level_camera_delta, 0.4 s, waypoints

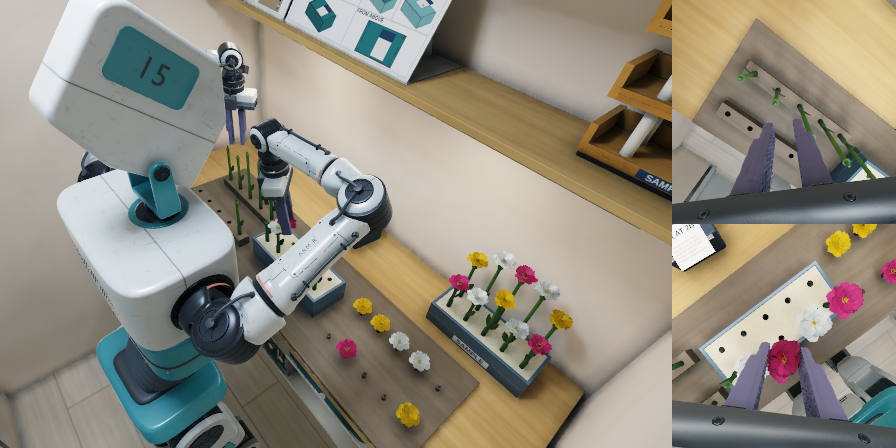R -60 715 753, 18 98 -2, -7 -1 -100, 35. L -250 693 1104, 0 100 -1, 100 0 -7, 24. Base. Camera 945, 6 68 73, 100 -9 0

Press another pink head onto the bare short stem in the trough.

R453506571501500500493 L492548520501500500500 B500500500
